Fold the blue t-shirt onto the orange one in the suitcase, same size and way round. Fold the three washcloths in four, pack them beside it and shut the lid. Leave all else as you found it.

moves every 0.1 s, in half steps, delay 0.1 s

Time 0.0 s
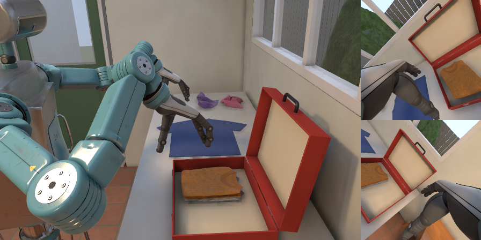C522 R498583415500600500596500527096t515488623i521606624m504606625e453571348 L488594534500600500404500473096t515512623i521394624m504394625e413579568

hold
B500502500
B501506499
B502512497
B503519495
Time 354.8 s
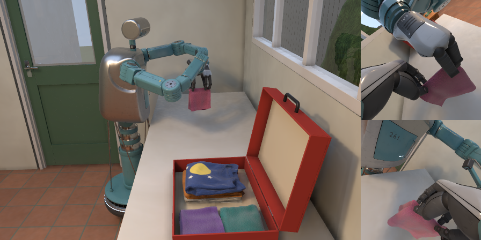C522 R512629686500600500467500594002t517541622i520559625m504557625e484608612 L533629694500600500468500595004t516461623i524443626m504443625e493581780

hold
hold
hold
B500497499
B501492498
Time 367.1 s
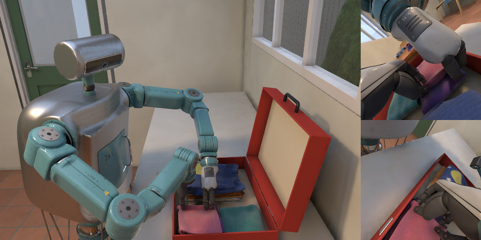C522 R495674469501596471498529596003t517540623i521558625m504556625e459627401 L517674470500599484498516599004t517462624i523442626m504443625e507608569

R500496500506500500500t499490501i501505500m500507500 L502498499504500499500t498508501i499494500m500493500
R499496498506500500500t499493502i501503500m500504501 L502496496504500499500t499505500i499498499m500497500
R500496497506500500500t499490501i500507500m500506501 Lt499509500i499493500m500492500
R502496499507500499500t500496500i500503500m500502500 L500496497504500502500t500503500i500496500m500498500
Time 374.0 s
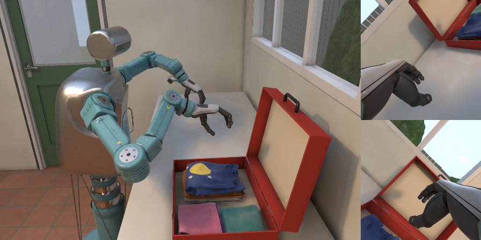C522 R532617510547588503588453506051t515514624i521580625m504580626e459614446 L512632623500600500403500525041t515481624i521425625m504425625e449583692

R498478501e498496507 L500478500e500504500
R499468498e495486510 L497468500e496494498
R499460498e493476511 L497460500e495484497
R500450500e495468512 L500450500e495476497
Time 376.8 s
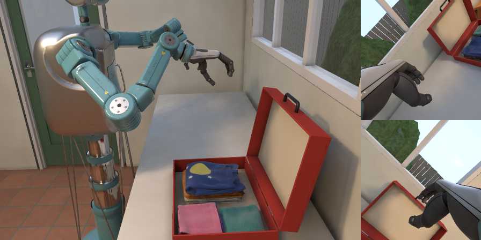C522 R532567511547588503588453506051t515514624i521580625m504580626e454578458 L512582623500600500403500525041t515481624i521425625m504425625e446553686

R515502493500500497500
R528506487500500494500
R537508482499502493500
R543508479501502492500
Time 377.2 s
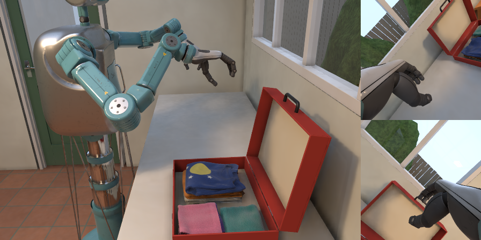C522 R536568509549587503587451506051t515514624i521580625m504580626e453578458 L512582623500600500403500525041t515481624i521425625m504425625e446553686

R549510477501500492500
R553510476502500490500
R556510473501502489500
R558512472501502489500
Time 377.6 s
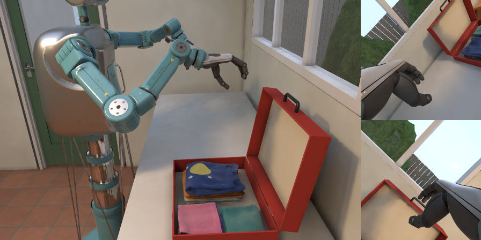C522 R546569505553584503584446505051t515514624i521580625m504580626e453579459 L512582623500600500403500525041t515481624i521425625m504425625e446553686

R558512472501502489500
R560512472500502487500
R560512472500500487500
R559512473501500489500
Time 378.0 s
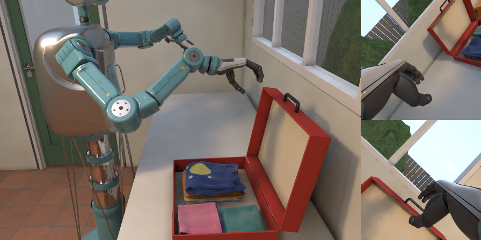C522 R560572498561579503579439504051t515514624i521580625m504580626e455580462 L512582623500600500403500525041t515481624i521425625m504425625e446553686

R556512473501502489500
R554510475499502490500
R550510476499502490500
R546510479501502492500
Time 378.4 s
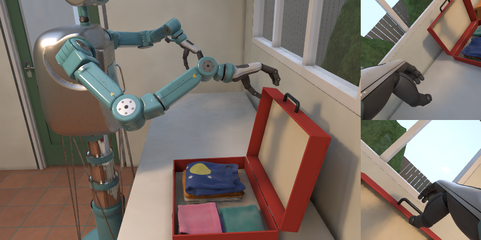C522 R572574492567575502575433503051t515514624i521580625m504580626e459580466 L512582623500600500403500525041t515481624i521425625m504425625e446553686

R540510482501502492500
R534506484501500492500
R519502489
hold
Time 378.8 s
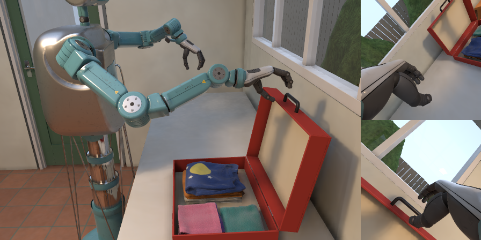C522 R580576488571571502571429502051t515514624i521580625m504580626e462579468 L512582623500600500403500525041t515481624i521425625m504425625e446553686

R500500500
hold
hold
R507502499
R513504500
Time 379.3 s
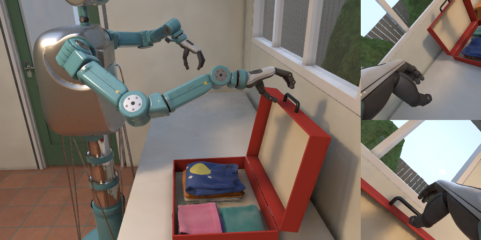C522 R581576488571570502570429502051t515514624i521580625m504580626e462579469 L512582623500600500403500525041t515481624i521425625m504425625e446553686

R517506501
R518508500
R521508500
R523506502
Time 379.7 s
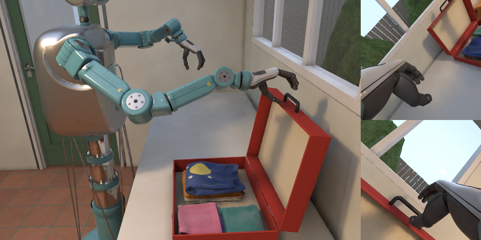C522 R584577488571570502570429502051t515514624i521580625m504580626e464578471 L512582623500600500403500525041t515481624i521425625m504425625e446553686

R524506500
R526506499
R525508502
R524506500
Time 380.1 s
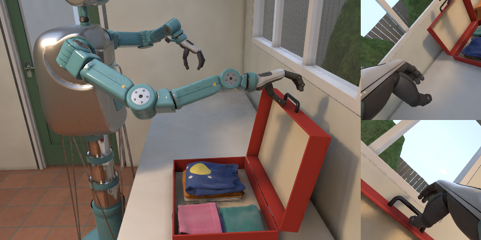C522 R589579488571571502570429502051t515514624i521580625m504580626e468575474 L512582623500600500403500525041t515481624i521425625m504425625e446553686

R523504502
R521502500
R518502500
R516502500
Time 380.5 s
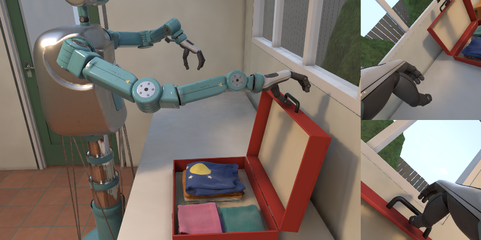C522 R594580488571570502570429502051t515514624i521580625m504580626e472570479 L512582623500600500403500525041t515481624i521425625m504425625e446553686

hold
R504498499
hold
R500500500
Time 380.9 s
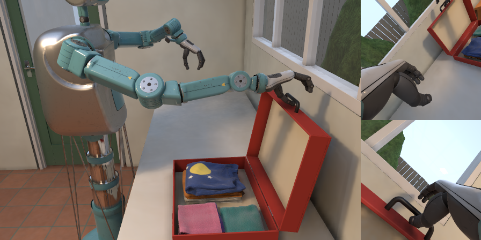C522 R596580488571570502570429502052t515514624i521580625m504580626e473568480 L512582623500600500403500525041t515481624i521425625m504425625e446553686

hold
Rt500503500i500498500m500499500
R497502500t501509499i500495499m500497499
R497504500t500502500i500498500m500497500
R497504500t500504500i500497500m500498500
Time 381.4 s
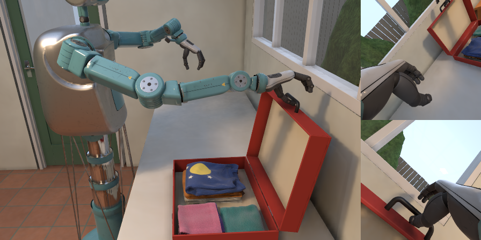C522 R596580488571571502571429502045t515518624i521577625m504579625e473569480 L512582623500600500403500525041t515481624i521425625m504425625e446553686

R496504501t501511498i500493499m500496499
R494506500t502524495i499484497m500491498
R496504498t502523494i499485497m500491498
R497500500t502523493i499487497m500492498
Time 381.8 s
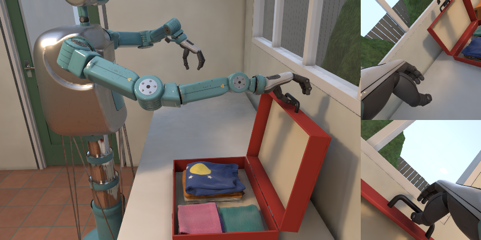C522 R595582488571571502571429502025t516529623i521566623m504572624e472570479 L512582623500600500403500525041t515481624i521425625m504425625e446553686

R498496501t500513496i500497499m500498499
R498494501t501515495i500497499m500498500
R498492501t500507498i500502501m500501501
R498494501t501512496i500498500m500499500
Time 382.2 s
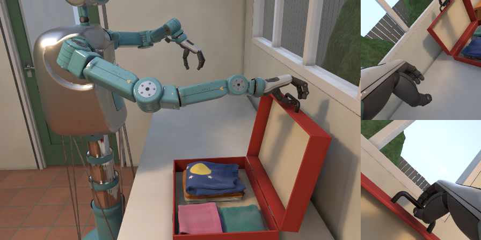C522 R594583488571571502571429502012t517536621i520559622m504567623e471571479 L512582623500600500403500525041t515481624i521425625m504425625e446553686

R497494503t500506498i500502501m500501500
R497496503t501511495i500498499m500499499
R496496501t500505498i500502500m500501500
R496498501t501510496i500498499m500499500
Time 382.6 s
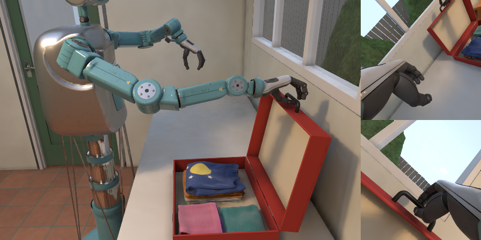C522 R594584488571571502571429502009t516538620i520558622m504567623e471573479 L512582623500600500403500525041t515481624i521425625m504425625e446553686

R496498501t500504499i500502501m500501501
R496500501t501509497i500498500m500499500
R496500501t501503499i500502501m500501500
R494502500t501508496i500498499m500499499
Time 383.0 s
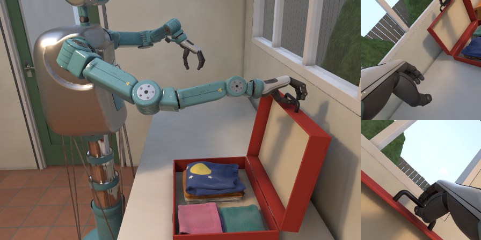C522 R593584488571570502570429502007t516541620i520558622m504567623e470574478 L512582623500600500403500525041t515481624i521425625m504425625e446553686

Ri500498499
Rt502516493i500488496m500489498
Rt502515495
R498498501
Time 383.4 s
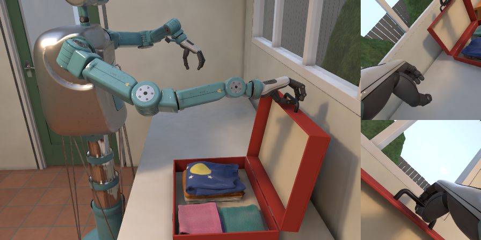C522 R592585488571570502570429502000t517544618i520554621m504561622e470574478 L512582623500600500403500525041t515481624i521425625m504425625e446553686

Rt502515494i500490497m500495500
Rt502516493i499489497m500496500
Rt502516492i499489496m500496500
Rt502514493i499490496
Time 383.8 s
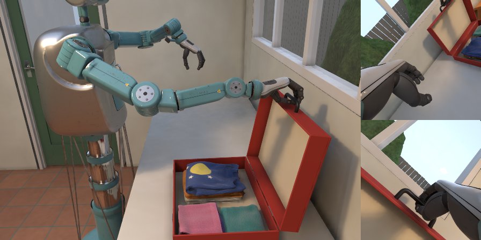C522 R592585488571570502570429502000t516545620i521553622m504554621e470574478 L512582623500600500403500525041t515481624i521425625m504425625e446553686

Rt501508496i500495498m500500501
Rt499488504i501505503m500503504
Rt499488504m500502504
Ri501503502m500499502
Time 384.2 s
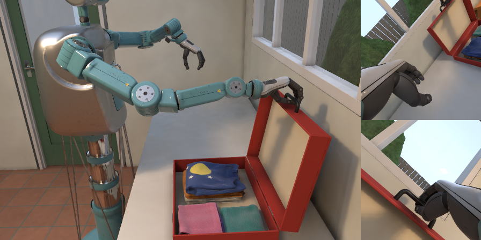C522 R592584488571570502570429502004t515537623i521557625m504555625e470574478 L512582623500600500403500525041t515481624i521425625m504425625e446553686

Ri500498501m500496500
Rm500496500
Ri500495500m500497500
Rt500502500i500498499m500500499
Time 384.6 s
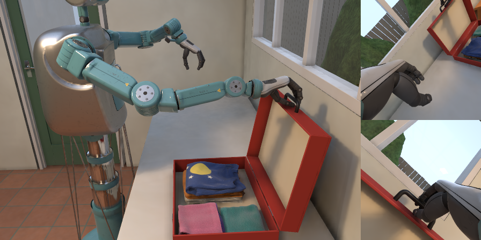C522 R592585488571570502570429502005t515533624i521555626m504551625e470574478 L512582623500600500403500525041t515481624i521425625m504425625e446553686

R494502500t502515496i499491496m500496498
R487500500t503526490i498484492m501493496
R482498500t504529487i498481491m501491496
R475498498t503522489
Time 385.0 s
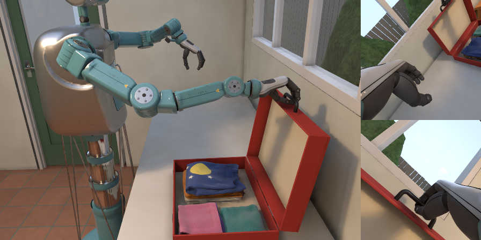C522 R590584489571570502570429502000t515543621i518551624m505547623e468576477 L512582624500600500403500525041t515481624i521425625m504425625e446553686

R469496498t504522489
R465496499t503522489i498481490m500493496
R463496500
R459496498t503522489i497481491
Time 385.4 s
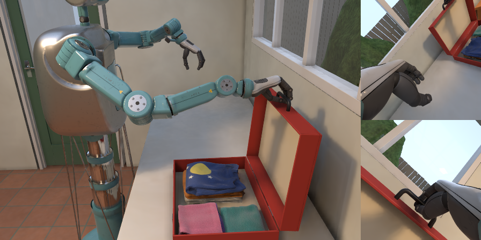C522 R583583488571570502570429502000t516545621i522551624m504545622e462581472 L512582623500600500403500525041t515481624i521425625m504425625e446553686

R455496499e466516469
R453496498i497480490m501495498
R451498498t503522489i498479490
R448498497
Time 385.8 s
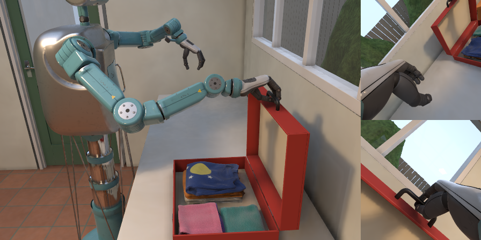C522 R573583488571570502570429502000t515545621i521551625m504544622e455585466 L512582623500600500403500525041t515481624i521425625m504425625e446553686

R445500497i497478489m501495497
R445502497
R445504497t504523489
R445506497
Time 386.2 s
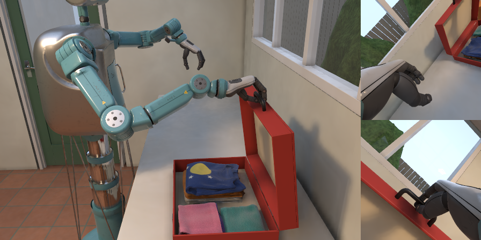C522 R563583488571570502570429502000t515545621i522551625m504543622e448588462 L512582624500600500403500525041t515481624i521425625m504425625e446553686

R442508497i497478489
R442510497m501495498
R444512496t503523488i497477489
R446514496
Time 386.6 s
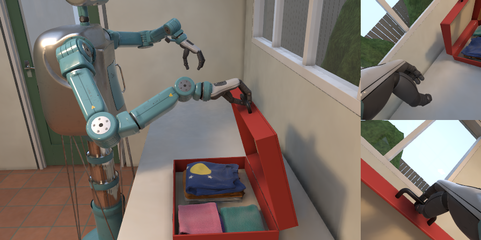C522 R551585487571570502570429502000t516545622i521551625m504543622e438591458 L512582624500600500403500525041t515481624i521425625m504425625e446553686

R446514496t503524488i497476488m501495497
R449516496
R452518496m501495497
R454518495t504525487
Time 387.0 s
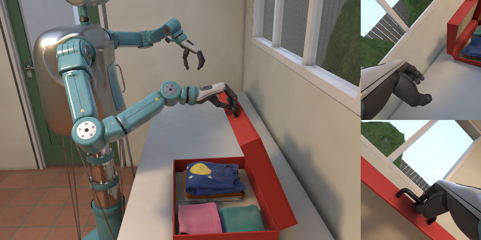C522 R538588487571570502570429502000t516545622i522551626m504542622e425594455 L512582624500600500403500525041t515481624i521425625m504425625e446553686

R456518495e456502488
R459518495
R462518496
R465516496
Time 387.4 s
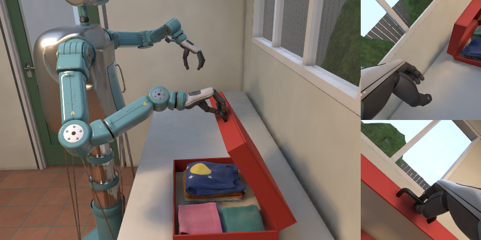C522 R530592487571570502570429502000t516545622i522551626m504541622e416595453 L512582624500600500403500525041t515481624i521425625m504425625e446553686

R469516495i497476488
R473514496
R476512497m501496498
R479510494
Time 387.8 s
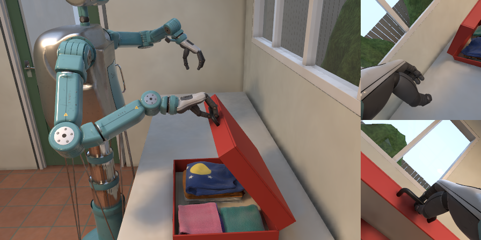C522 R524596487571570502570429502000t516544622i521551626m504541622e409597454 L512582624500600500403500525041t515481624i521425625m504425625e446553686

R486508496m501495497
R493502495
hold
Ri497475487
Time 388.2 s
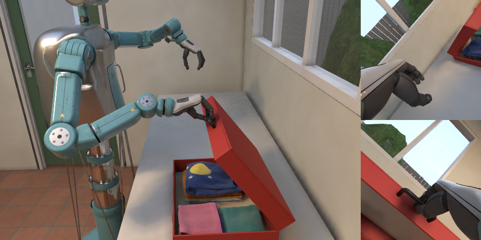C522 R522597487571570502570429502000t516544622i522551626m505541622e406597454 L512582624500600500403500525041t515481624i521425625m504425625e446553686

hold
R500498497
R497500497
R492504497
R487508498
R483510496t504526487
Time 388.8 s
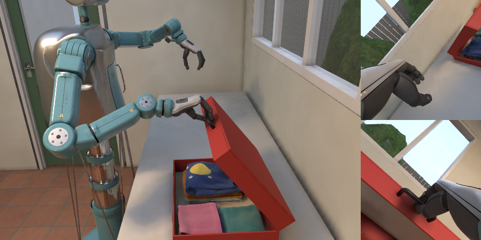C522 R520598487571570502570429502000t516544622i522551626m505541622e404598455 L512582624500600500403500525041t515481624i521425625m504425625e446553686

R480512496
R479514497
R476518497
R471520496
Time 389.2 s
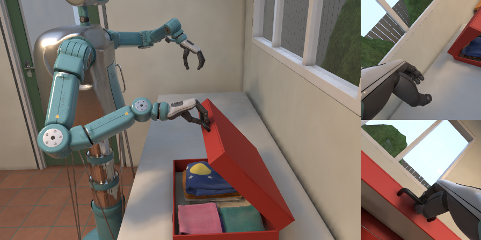C522 R516601486571570502570429502000t516544623i522551626m505541622e399599457 L512582624500600500403500525041t515481624i521425625m504425625e446553686

R471524496i496475487
R468526496
R465530496
R465532496
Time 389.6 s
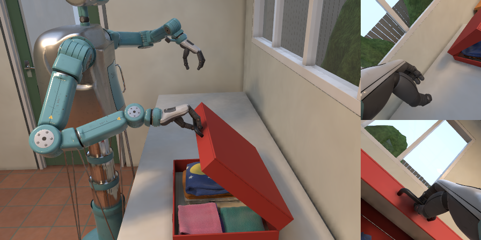C522 R510605486571570502570429502000t516543623i522550626m505541622e392599459 L512582624500600500403500525041t515481624i521425625m504425625e446553686

R465534496t504527486m500497498
R465538496
R462542496
R462546496
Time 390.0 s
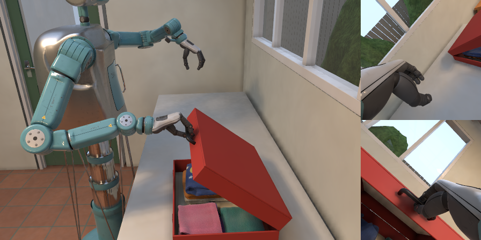C522 R502614486572570502570428502000t517543623i522550626m506541622e380600466 L512582624500600500403500525041t515481624i521425625m504425625e446553686

R463546497
R465548496
R465550496m499498499
R465552496
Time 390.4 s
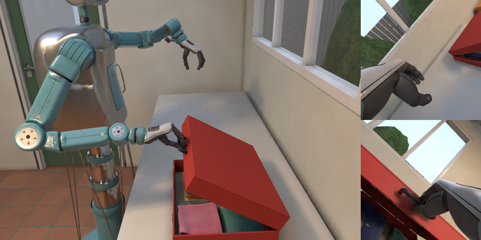C522 R494623486572570502570428502000t517543623i522550626m506541622e372601474 L512582624500600500403500525041t515481624i521425625m504425625e446553686

R468554496i496475487
R471554496
R472556498
R472556498
